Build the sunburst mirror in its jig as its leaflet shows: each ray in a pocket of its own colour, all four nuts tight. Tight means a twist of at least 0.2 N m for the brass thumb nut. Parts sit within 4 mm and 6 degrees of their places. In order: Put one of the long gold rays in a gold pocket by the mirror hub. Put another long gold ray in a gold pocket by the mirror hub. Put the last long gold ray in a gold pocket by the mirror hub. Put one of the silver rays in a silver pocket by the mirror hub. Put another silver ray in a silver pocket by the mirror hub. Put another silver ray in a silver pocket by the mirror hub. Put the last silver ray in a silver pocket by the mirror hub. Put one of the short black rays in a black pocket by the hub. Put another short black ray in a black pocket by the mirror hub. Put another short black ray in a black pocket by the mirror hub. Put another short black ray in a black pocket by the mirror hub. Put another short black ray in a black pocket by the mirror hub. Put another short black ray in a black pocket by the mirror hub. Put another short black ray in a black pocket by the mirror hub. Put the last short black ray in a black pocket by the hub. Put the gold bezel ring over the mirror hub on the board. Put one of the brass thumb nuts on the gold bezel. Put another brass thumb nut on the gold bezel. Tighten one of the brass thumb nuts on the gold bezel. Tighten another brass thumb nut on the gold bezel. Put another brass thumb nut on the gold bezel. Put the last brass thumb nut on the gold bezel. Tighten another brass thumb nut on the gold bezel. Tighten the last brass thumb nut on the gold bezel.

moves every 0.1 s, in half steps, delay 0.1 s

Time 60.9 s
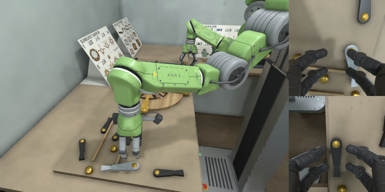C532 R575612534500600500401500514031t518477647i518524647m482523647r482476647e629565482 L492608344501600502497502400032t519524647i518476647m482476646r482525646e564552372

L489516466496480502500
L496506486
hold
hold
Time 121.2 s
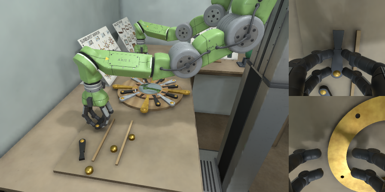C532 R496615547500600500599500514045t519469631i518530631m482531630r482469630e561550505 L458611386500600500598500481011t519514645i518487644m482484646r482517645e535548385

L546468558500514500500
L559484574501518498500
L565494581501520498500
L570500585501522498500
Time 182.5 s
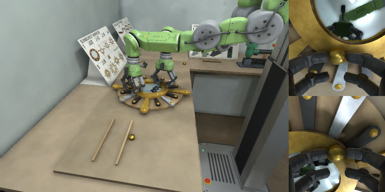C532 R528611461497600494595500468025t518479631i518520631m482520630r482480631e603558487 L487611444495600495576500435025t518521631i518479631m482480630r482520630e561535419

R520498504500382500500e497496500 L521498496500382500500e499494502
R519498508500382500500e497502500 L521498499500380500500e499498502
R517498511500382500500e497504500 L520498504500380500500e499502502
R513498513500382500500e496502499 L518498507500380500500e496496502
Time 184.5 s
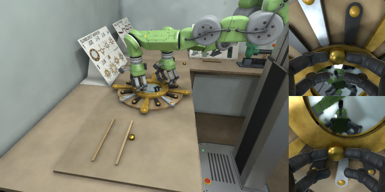C532 R533611468505600505437500577021t518481631i518518631m482518631r482483631e603557487 L495611449507600502469500595021t518518631i518481631m482482631r482518631e561532420

R507500488500582500500t500509494i500487492m500489493r500512493 L501500486500582500500t500492494i500515491m500512492r500488492
R505498484500606500500t500515491i500479486m500481488r500519487 L501498483500606500500t500486490i500522485m500519487r500481487
R502496481500618500500t500516490i500477485m500482488r500518487 L497498482499618502500t500485491i500523485m500518489r500482489
R500496482499620502500t501517491i500476486m500487494r500513494 L493496484499620502500t500483491i500525485m500512494r500488494
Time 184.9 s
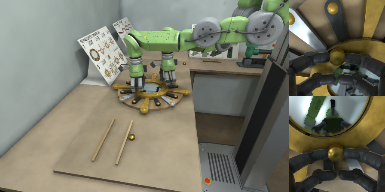C532 R534612466507600501487500599017t518482630i518516630m482507625r482494625e603559487 L495611447507600499523500597018t518517630i518483630m482494624r482506624e561534420

R495496483499620502500t501516492i500478488m500489495r500511495e497506500 L490496487500620500500t501485492i500523487m500510496r500490496e500520500
R493496487500620500500t501514492i500479488m500490495r500510495 L489496488500620500500t501487493i500521489m500508497r500492497
R488498490500622500500t500512493i500483490m500493496r500506496 L485496493500620500500t500490494i500517491m500505498r500495498
R486498491500622500500t499509495i500487493m500497499r500502499 L484496497500620500500t499492496i500513494m500501500r500499500
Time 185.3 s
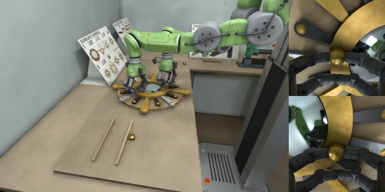C532 R533611462505600495567500574017t519483631i518516631m482507626r482494626e603561487 L492611443503600494589500545017t519516631i518483631m482494626r482506626e562538419

R485498496502620501500t499507496i500490495m500500501r500499500 L484498500500620500500t500494497i500510496m500498501r500502502
R483498499502620501500t500505497i500492496m500503501r500497501 L486498504500620500500t500495498i500508497m500497502r500504502
R483498505500622500500t500504498i500494497m500504502r500496502 L485498509500620500500t500496498i500506497m500496502r500504502
R484498507499622502500t500503498i500495498m500504502r500496502 L488498511500620500500t500497499i500505498m500496502r500504502
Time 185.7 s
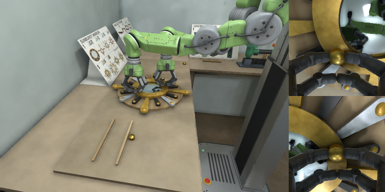C532 R529611460500600494600500496018t518483631i518517631m482508627r482493627e602563486 L488611443497600493592500461018t518517631i518483631m482492627r482508627e562541419

R486498511500620500500m500504502r500496502 L491498514500620500500i500504498m500496502r500504502
R490498515500620500500t500503499i500495498 L495498516500620500500t500497498m500497501
R493498518500620500500t500504498i500494497m500501500r500499500 L498498519500620500500
R496498517502620501500i500492496m500498499r500502499 L502498520502620501500t500496498i500507497m500501499r500499499
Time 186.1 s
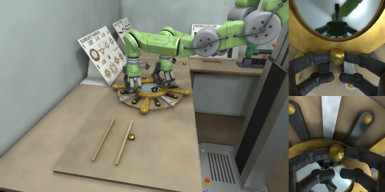C532 R525611462495600496561500421019t518482631i518518631m482512629r482488629e602564487 L486611446494600498530500405019t518517631i518482631m482488630r482512630e562542419

R499500520500620500500t500505497i500491495m500497498r500504498 L506498518502620501500t500494497i500510495m500504497r500496497
R503498518500620500500t500506497i500489495m500496498r500505498 L510498516499620502500t500492496i500512494m500506496r500494496
R508498519500620500500m500496498 L513498516499620502500i500513494m500506497r500494497
R512498517500620500500m500498499 L517498514500620500500
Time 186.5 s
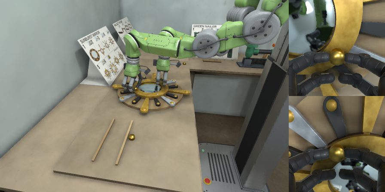C532 R524611466493600502478500402018t518483631i518517631m482510628r482491628e602564487 L486611450494600504446500416018t518517631i518483631m482491627r482509627e562544419

R516498515500620500500i500490495r500500499 L518496510500620500500i500511494m500501500r500499500
R518498512500620500500t500504498i500491496m500501501r500498501 L521496506500620500500t500493497i500510496m500499501r500501501
R519498508500620500500i500492496m500503501r500497501 L522498502500620500500t500495497i500509496m500498501r500502501
R519498505500618500500t500503498i500493497m500504502r500497502 L521498499500618500500t500496498i500507497m500497502r500503502
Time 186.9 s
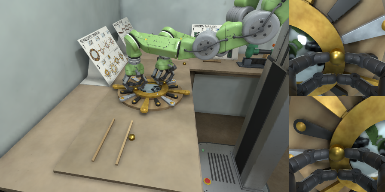C532 R527611469497600506411500454018t518483631i518517631m482508627r482492627e602565487 L490611452499600507401500487018t518517631i518483631m482493627r482507627e563545419

R519498502500604500500t500502499i501494498r500497502 L518498497500606500500i500506497m500496502r500504502
R516498500500588500500t500503498r500498501 L515498494498588499500t500497498i500505498m500496502r500504502
R511498499500562500500t500504498i501493497m500499500r500500499 L509498495500562500500
R508498499500538500500i501492496r500501499 L508498496500538500500t500496498i500506497m500499500r500501500
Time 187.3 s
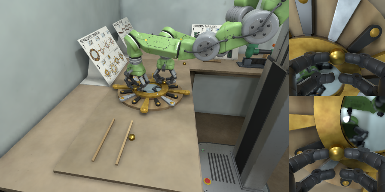C532 R530611470502600507404500528019t518482631i518517631m482512629r482489629e602565487 L493611451504600506419500559019t518517631i518483631m482489629r482511629e563546419

R506498499500518500500t500505498i501491496m500498499r500503499 L506498499499518502500t500494497i500509496m500503498r500497498
Rt500506497i501490495m500497499r500503499 Lt500493497i500510495m500505498r500495498
Lt500492496i500512494m500506497r500494497
Rm500499499
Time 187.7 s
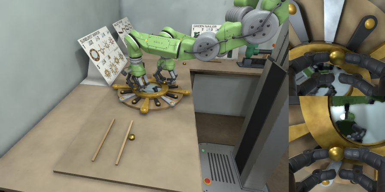C532 R531611469503600507411500545018t518482631i518517631m482510628r482491628e602566487 L494612451505600505431500572018t518517631i518483631m482490628r482510628e563547419

Rt500505498i501492496m500501500r500499500 L503496500t500493497i500511495m500501500r500499500
Rt500504498m500502501r500498501 Lt500494497i500509496m500499501r500501501
R503498503499498502500t500502499i500496498m500501500r500499500 L503496500500498500500t500497498i500505498
R502498501499494502500t500500499i500499500m500499500r500501500 L502496501500494500500t500500499i500501500m500500499r500500499
R500498503500480500500t500499500i500501500m500500499r500500499 L500496503500480500500t500501500i500499500m500500499r500500499
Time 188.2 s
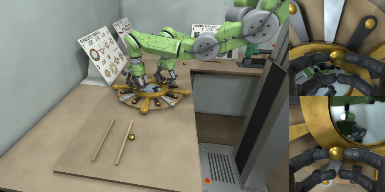C532 R531611469503600506410500544019t518482631i518517631m482510628r482491628e602566487 L494611451505600505430500572018t518517631i518483631m482492627r482508627e563547419

R497496503500458500500t500499500i500501500m500501500r500499500 L498496506500458500500t500501500i500499500m500499500r500501500
R492496504500432500500t500498500i500502500m500503500r500497500 L493496505500432500500t500502499i500498499m500497500r500503500e499500502
R487498500500404500500t500497499i500502499m500503500r500497500 L488496506500404500500t500503499i500498499m500497500r500503500e497502500
R484498497500388500500t500496499i500504499m500504500r500496500 L485498503500388500500t500504500i500496499m500496500r500504500e497498500
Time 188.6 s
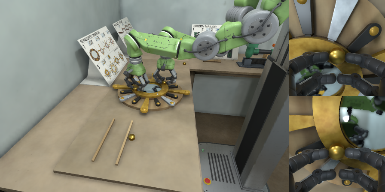C532 R530611470501600507401500516023t518480631i518520632m482510628r482490627e602565487 L493611452503600506413500549023t518520631i518480632m482491627r482509627e563546419

R487498494500382500500t500498500 L484498500500382500500t500502500i500497500
R486498491499382502500t500501500i500501500m500505501r500494501 L485500496499380502500t500499500i500499500m500495501r500505501
R489500488499382502500i500498500m500505502r500494502 L487498494499380502500i500502500m500494502r500506502
R491498485500380500500m500505502r500495502 L489498491502380501500m500494503r500506503
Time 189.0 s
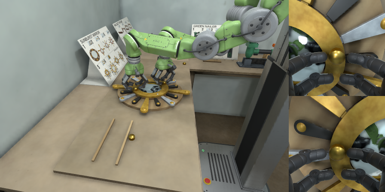C532 R526611469496600505422500438029t518478631i518523631m482515628r482486628e602564487 L489611452498600506405500468029t518522631i518477631m482487627r482513627e562546419

R495498483500380500500t500501500m500503502r500497502e497502500 L490498487502380501500m500495503r500505503
R498498483500382500500m500502501r500498501e498504499 L494500482500382500500
R501498483500382500500 L495498483500382500500
R507498482500380500500 L500498482500380500500
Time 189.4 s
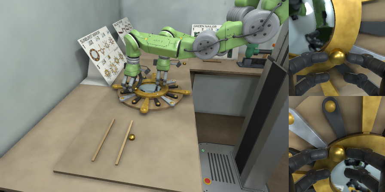C532 R525611465493600500496500400025t518479631i518521631m482519630r482481630e601564487 L486611449493600503463500407025t518521631i518479631m482481630r482519630e562545419

R511500483499380502500 L504498483500380500500
R514498486499382502500 L508498484500380500500
R516498490500382500500 L513498484500380500500
R516498493500380500500 L516498487500380500500
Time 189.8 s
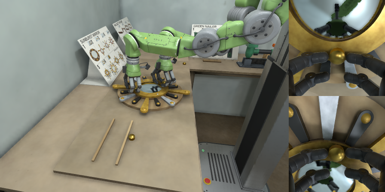C532 R526611462495600495574500432025t518479631i518521631m482520630r482480630e602564487 L486611445494600497547500412025t518521631i518479631m482480630r482520630e562543419

R519500495500380500500 L517498488500382500500
R518498500500382500500 L519498492500382500500
R520498504500382500500 L520498498500380500500
R518498507500380500500 L522498502500380500500
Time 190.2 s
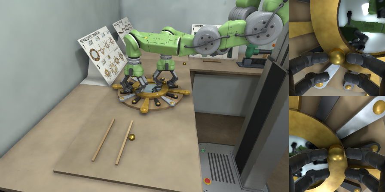C532 R530611461501600493599500512025t518479631i518521631m482520630r482480630e602562487 L489611443498600493598500478025t518521631i518479631m482480630r482520630e562540419

R518500510500380500500 L519498505500380500500
R514498514500380500500 L518498510500380500500e496488502
R513498516500380500500e500496500 L516498513500380500500
R506498518500382500500e497498500 L514498514500380500500e496500502
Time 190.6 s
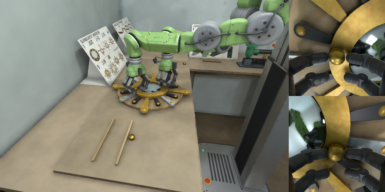C532 R533611463506600496555500583025t518479631i518521631m482520630r482480630e603560487 L493611444504600494580500561025t518521631i518479631m482480630r482520630e562537419

R503500518500382500500 L511500514500380500500
R500498516500388500500 L505496517500388500500
R500500516500402500500 L504500514500404500500
R497498510500426500500e497496500 L501498511500428500500e493476502
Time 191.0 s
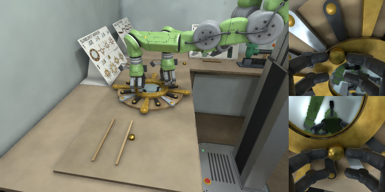C532 R534611466507600502474500597025t518479631i518521631m482520630r482480630e603559487 L495611447507600499507500600025t518521631i518479631m482480630r482520630e562536420

R498500506500454500500e496502499 L502500507500454500500e496480502
R499500502500478500500 L500498503500476500500
R502500501500492500500
L502496501502498501500
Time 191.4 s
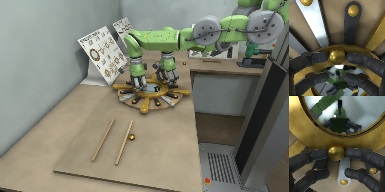C532 R533611468506600504440500580025t518479631i518521631m482520630r482480630e603559487 L495611449507600502469500595025t518521631i518479631m482480630r482520630e561532420

hold
hold
R503498500
hold
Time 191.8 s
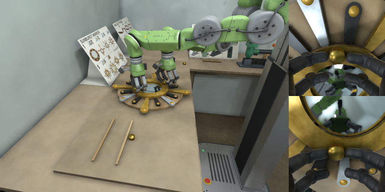C532 R533611468506600504440500580025t518479631i518521631m482520630r482480630e603559487 L495611449507600503468500595025t518521631i518479631m482480630r482520630e561532420

hold
R503498500
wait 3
R501498498500504500500t500506500i500495500m500495501r500504501 L501498498499504502500t500494500i500505500m500505500r500495500
R503500497500512500500 L503498497499512502500
R504500495500530500500t500500499i500498500m500495500r500505500 L504498495500532500500t501498500i500501500m500505500r500495500
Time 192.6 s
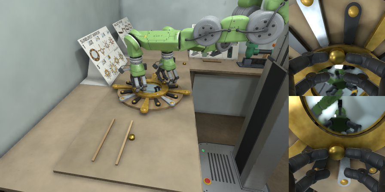C532 R533611468506600504441500581021t518482631i518519631m482518631r482482631e603558487 L495611449506600502470500595022t518518631i518481631m482482631r482518630e561532420

R505500494500552500500t500502498i500494497m500496498r500504498 L505500491500554500500t501495497i500509495m500507496r500493496
R504498488500582500500t500509494i500485491m500488492r500512492 L501500486500582500500t500489492i500519488m500515490r500485490
R504498483500606503500t500515491i500477485m500481486r500519486 L498498483498604499500t500484490i500525484m500520486r500480486
R502496481500616503500t500516490i500477485m500483488r500517488 L495496483500616500500i500523485m500513491r500487491
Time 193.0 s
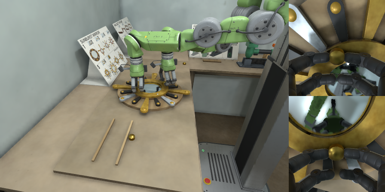C532 R534612466507600501483500599018t518483630i518517630m482508626r482491626e603559487 L495612447507600499516500599019t518517630i518482630m482493625r482507625e562534420

R498496483500620500500t500517491i500477486m500488494r500511495 L493496484500620500500t500484491i500524486m500512494r500489494
R494496485500620500500t500515492i500479488m500490496r500509496e493506499 L490496487499620502500t499486492i500522488m500509496r500492497e500522500
R490496487500620500500t500513493i500481490m500493497r500507498 L488496490499618502500t499488493i500519490m500506498r500494498
R488496490500620500500t500510495i500485492m500497499r500504499 L485498493500618500500t500490495i500516492m500503499r500497500
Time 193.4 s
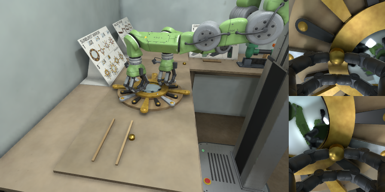C532 R533612462505600496564500577017t518483631i518517631m482505626r482494625e603561487 L493611444503600494586500552018t518517631i518482631m482494626r482506625e562537419

R486496491499620502500t501507496i500489494m500500501r500500501 L484498497500618500500t501492496i500512494m500500501r500500501
R485498496500620503500t501506497i500491496m500502501r500498502 L484498500500620500500t500494497i500509496m500497501r500503502
R484498500500618500500t500505498i500493497m500504502r500496502 L485498506500620500500t500495498i500507497m500496502r500504502
R485496506500620500500t500504498i500495498m500504502r500496502 L485498509500620500500t500496498i500506498m500496502r500505502
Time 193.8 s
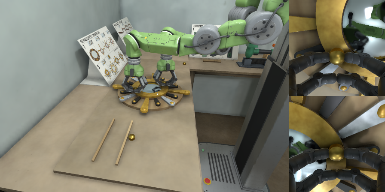C532 R529611460500600493600500501018t519483631i518517631m482507627r482492627e602563487 L489611443498600493595500469018t518517631i518482631m482492627r482508627e562540419

R485498509500620500500i500496498m500504502r500496502 L488498511500620500500t500497498i501505498m500496502
R488498511500620500500t500503498m500503501r500496501 L493498515500618500500m500497501r500503501
R491498514500620500500i500496498m500503501r500497501 L496498517499618502500t500496498m500499500r500501500
R495498516500620500500t500504498i500495497m500501500r500499500 L499498517499620502500t500494497i501509496m500503498r500497499
